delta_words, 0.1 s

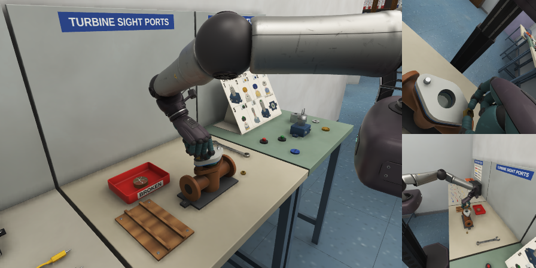R -12 369 656, 0 100 1, 80 1 -60, 5, tips 19 32 106, 18 60 108, 7 45 62, -10 43 56, -22 42 51. Base. Camera 505, -1 40 92, 100 1 0

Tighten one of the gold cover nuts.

R left 2 down 2 cw 37 close 5t500509495i502488494m500500500r500500500l500500500 B500500500
